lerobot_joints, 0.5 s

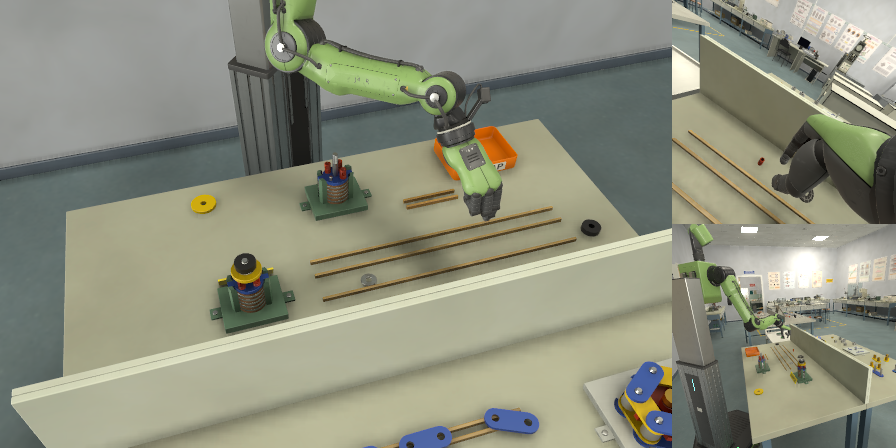R joints 4 23 89 -59 49, 512 -357 965, 11 8 -99, 75 -66 3, 9, tips 15 30 125, 15 64 126, 6 43 74, -10 41 66. Torso joints 937. Base. Camera 624 -1176 1749, -31 62 -72, 90 43 -1
{"j1.pos": 3.5, "j2.pos": 22.6, "j3.pos": 88.8, "j4.pos": -59.5, "j5.pos": 48.6, "grip.pos": 9, "thumb_x.pos": 15.2, "thumb_y.pos": 29.8, "thumb_z.pos": 124.5, "index_x.pos": 15.1, "index_y.pos": 64.0, "index_z.pos": 125.7, "middle_x.pos": 6.5, "middle_y.pos": 43.0, "middle_z.pos": 74.3, "ring_x.pos": -9.7, "ring_y.pos": 40.6, "ring_z.pos": 65.9, "t1.pos": 936.9, "forward.pos": 0.0, "left.pos": 0.0, "turn_left.pos": 0.0}

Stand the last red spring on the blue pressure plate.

{"j1.pos": 3.6, "j2.pos": 22.6, "j3.pos": 88.9, "j4.pos": -59.7, "j5.pos": 48.6, "grip.pos": 10, "thumb_x.pos": 15.4, "thumb_y.pos": 30.4, "thumb_z.pos": 124.6, "index_x.pos": 15.1, "index_y.pos": 64.2, "index_z.pos": 125.5, "middle_x.pos": 6.4, "middle_y.pos": 43.1, "middle_z.pos": 74.5, "ring_x.pos": -9.7, "ring_y.pos": 40.6, "ring_z.pos": 65.4, "t1.pos": 914.8, "forward.pos": 0.0, "left.pos": 0.0, "turn_left.pos": 0.0}
